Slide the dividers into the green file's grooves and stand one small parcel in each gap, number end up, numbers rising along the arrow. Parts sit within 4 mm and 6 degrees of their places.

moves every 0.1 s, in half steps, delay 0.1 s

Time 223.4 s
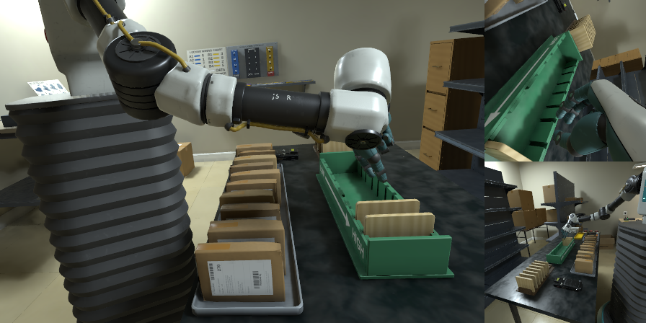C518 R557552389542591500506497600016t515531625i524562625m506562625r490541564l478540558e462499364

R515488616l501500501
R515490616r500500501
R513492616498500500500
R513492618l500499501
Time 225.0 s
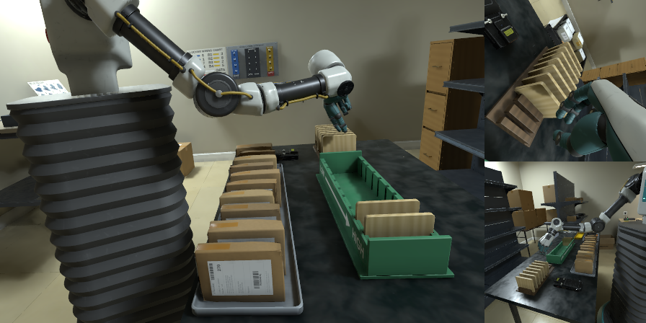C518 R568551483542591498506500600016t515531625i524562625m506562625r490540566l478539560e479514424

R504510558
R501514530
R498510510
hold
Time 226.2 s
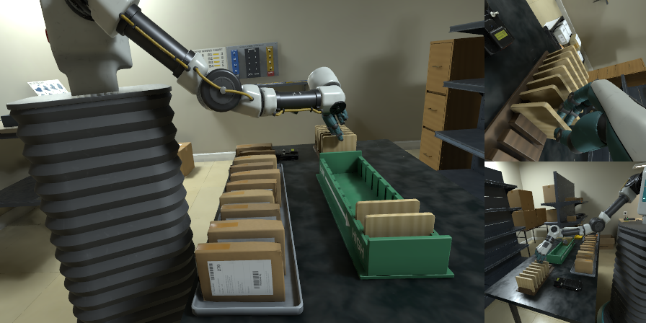C518 R569561492542591502507495600007t515536625i524558625m506558625r490540566l478539560e480512433

Rt500501500i500496500m500495500
Rt501504498i499498499m500498499
Rt501511496i498497498m500497498r500500498l501501498
Rt502517494i498495498m500496497r500500497
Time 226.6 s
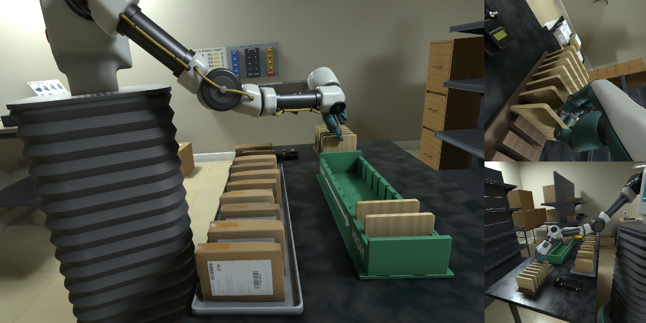C518 R569561492542591502507495600005t515536625i524556626m506556626r490540566l478539560e480512433

Ri499494498m500494497l501501497
Ri499493498r500500497
R496494502i499492497m499493496r500500497l500500498
R496480502l500500498
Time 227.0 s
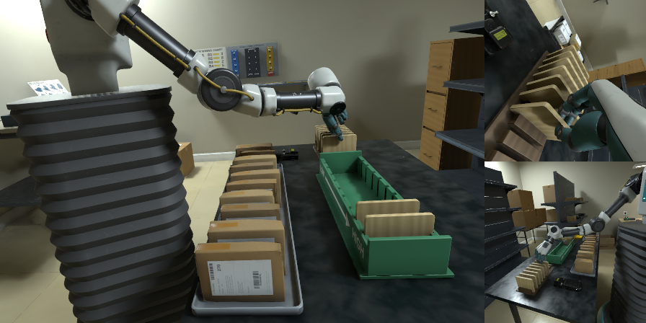C518 R569561492542591502507495600004t515538624i524556626m507556625r490540563l479540557e480512433

R498464500r500500497l500500498
R496442486
R493430472r500501497l500501498
R491426458
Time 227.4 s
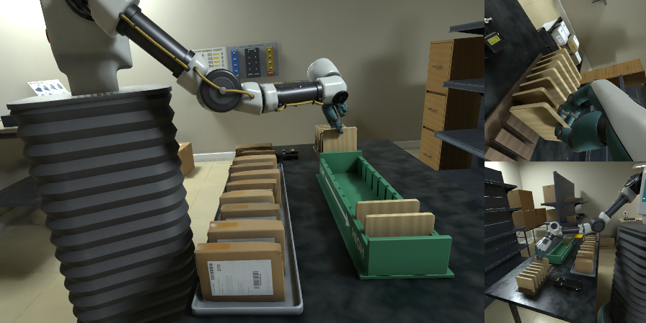C518 R569553491542591502507495600003t515538624i524556625m506556625r490540560l479540554e480512432

R491428448
R488440430m500493497r500501498l500501498
R486452414
R485464400
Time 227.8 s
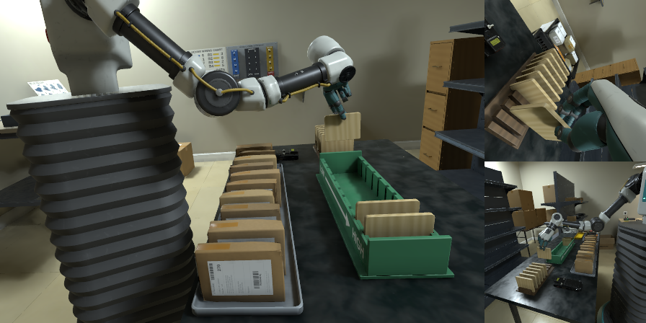C518 R567541478543590501507495600003t515538624i524556625m506556625r490542557l478541552e480513423

R483474391498498500500r500501499
R481482387
R481486387
R481490385
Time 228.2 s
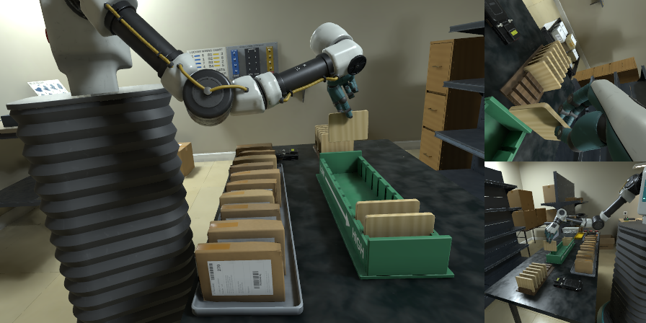C518 R565536456543590501506496600003t515538624i524556625m507556625r490542556l478542551e478513404

R481494387
R481498385498500500500
R483498385
R483500385
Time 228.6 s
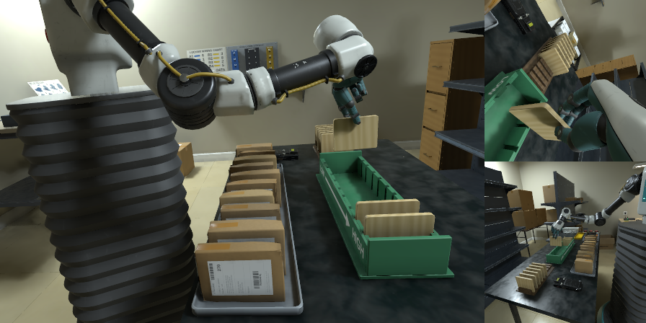C518 R561536432543590501506496600003t515538624i524556625m507556625r490542556l478542551e472509385

R481502385498500500500
R481504387
R481504385498498500500
R481508387
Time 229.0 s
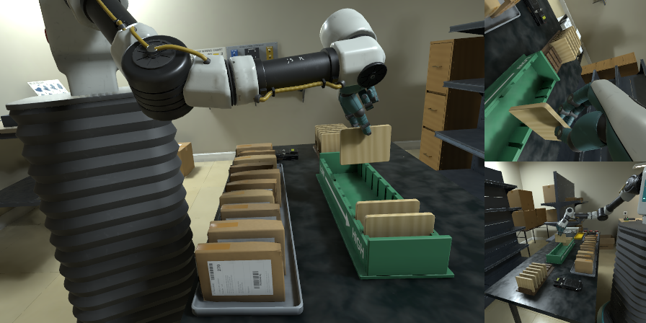C518 R558537409543590501506497600003t515538624i524556625m507556625r490542556l478542551e466500369

R483512391498500500500
R485522404
R486528422
R491532454
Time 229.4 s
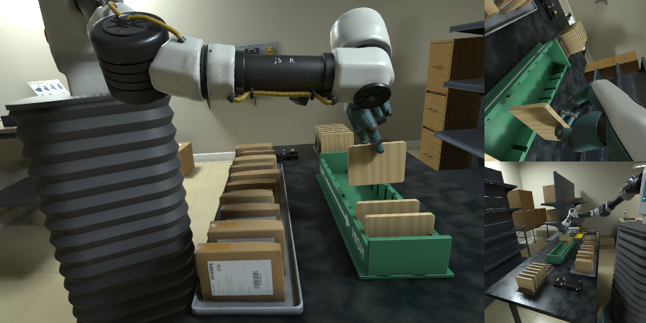C518 R556541387543590500505497600003t515538624i524556625m507556625r490542556l478542551e461493359

R497528482
R498518500
hold
hold
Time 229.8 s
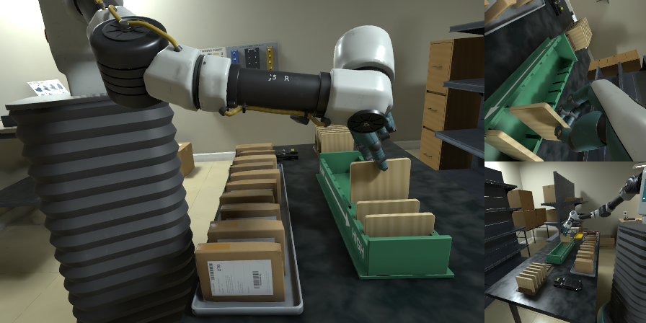C518 R555546383543590500505497600003t515538624i524556625m507556625r490542556l478542551e460494360

hold
R498502502500504502500
R500508502500508504500
R500508502
R498506502
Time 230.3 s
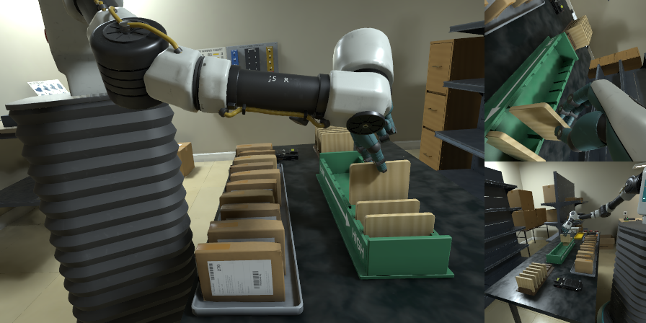C518 R555547383541591499508497600003t515538624i524556625m507556625r490542556l478542551e460494360

R498510502
R498514502
R498508502
hold
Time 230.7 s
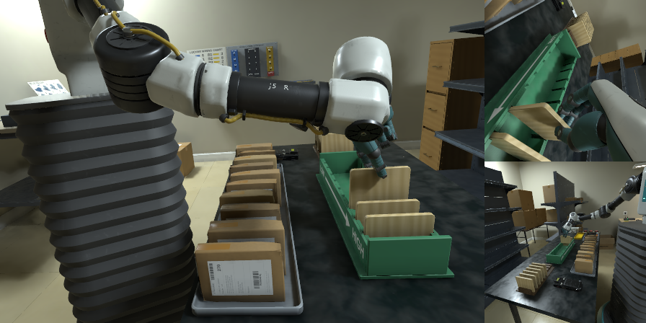C518 R555550383541591498509498600003t515538624i524556625m507556625r490542556l478542551e460496361

hold
hold
R498508502
R498520502
R498534502
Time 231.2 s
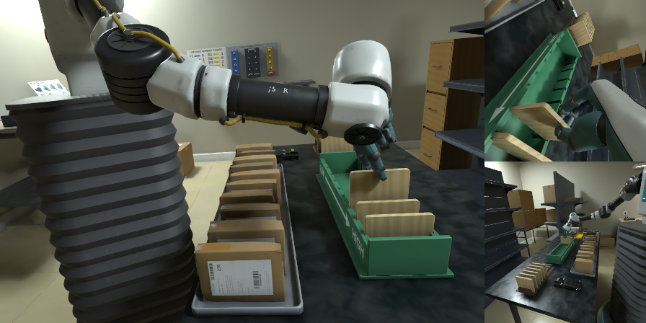C518 R555551383541591498509498600003t515538624i524556625m507556625r490542556l478542551e460497362

R498540502
R498538502
R498524502t502511497i498495498m499495498
R498512502t501504499i499498499m500498499
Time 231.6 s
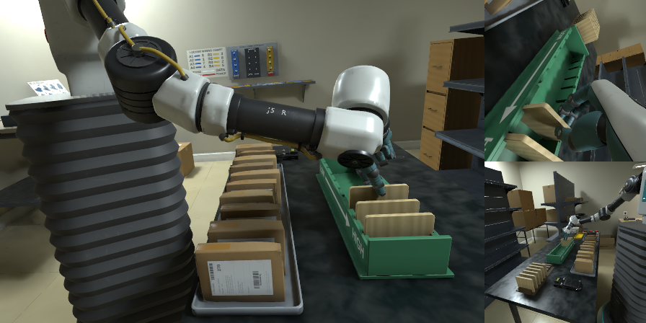C518 R555559383541591499509497600003t515538624i524556625m507556625r490542556l478542551e461501366

Rt500499500i500501500m500501500
Rt500497500i501503500m500503500
R498496502t500495500i501505500m500505500
R500484502t500495500i500506500m500505500r500499502l501498502
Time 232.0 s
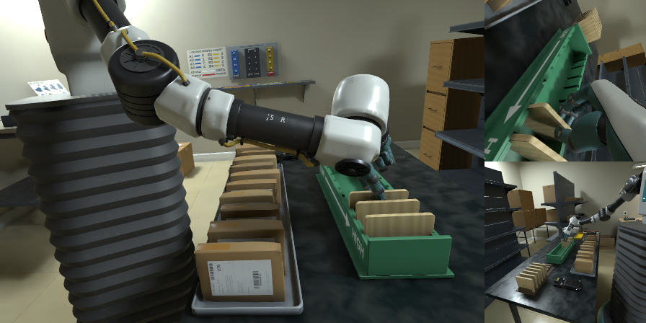C518 R555561383541591499509498600007t515536625i524557626m507558625r490542556l478542551e461502366

R500470504i499504500m500503500r500498506l501498503
R501464522i499501500r500500505l501498506
R503468544r500499503l500499505
R508474574r500500502
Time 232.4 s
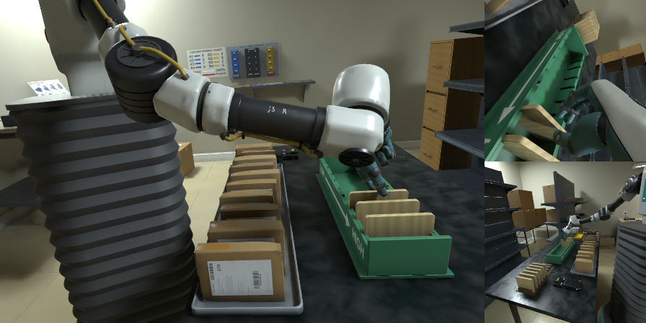C518 R556557384541591498509498600016t514531625i524563625m506562625r490541561l479540554e461500365

R511478596r500500502l500500502
R513480610r500500502l500500502
R515484612r500500502
R515486614498498498500r500500502
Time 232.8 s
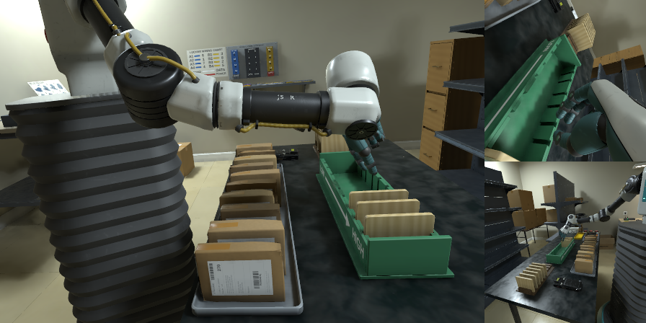C518 R558553402541591498509498600016t515531625i524562625m506562625r490541563l478539558e463504369

R513486614
R513488612r500500502
R513488612r500499501
R513490614
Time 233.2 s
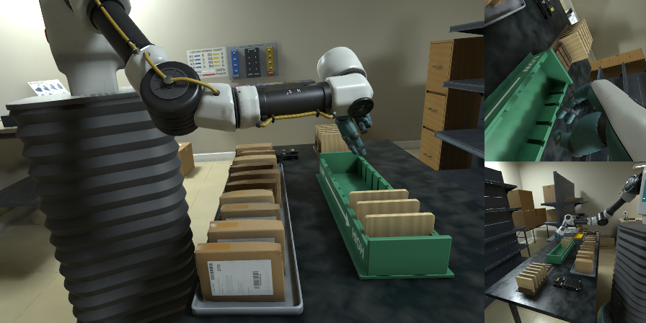C518 R561551425542591497508499600016t515531625i524562625m506562625r490541565l478539559e467510381

R511490612
R513490614
R513490614498498500500
R513492612
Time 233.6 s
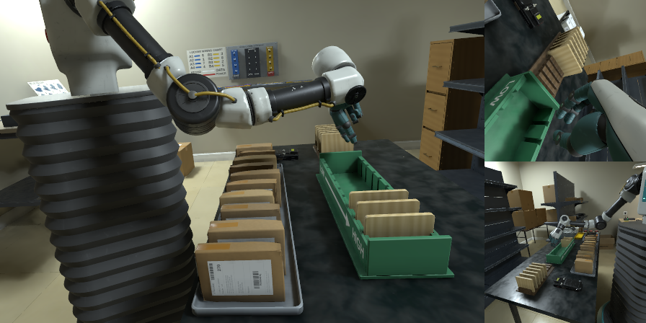C518 R563550448542591498508499600016t515531625i524562625m506562625r490540566l478539559e473515398

R511492614
R511494610500500498500
R511496610
R513498612
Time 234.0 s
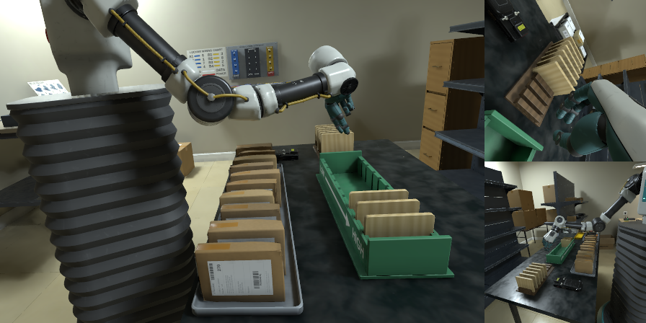C518 R566549470542591497507500600016t515531625i524562625m506562625r490540566l478539559e477516416

R513500610
R511506602
R508512586500498498500
R502518556
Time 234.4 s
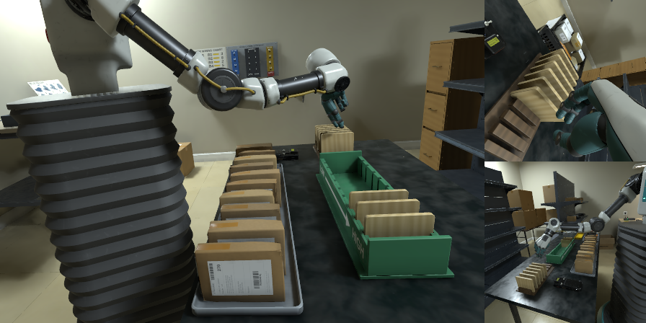C518 R569550493542591497508500600016t515531625i524562625m506562625r490540566l478539559e481511434

R501520528
R500514508
R498502502500500500500
hold
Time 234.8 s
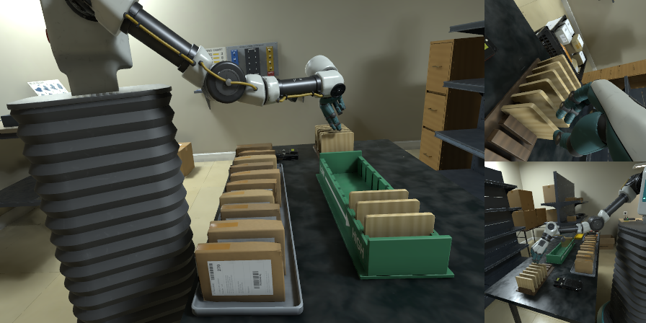C518 R570555501542591497507500600016t515531625i524562625m506562625r490540566l478539559e483508439

hold
hold
R496510498506500500500
R496524494512502498500
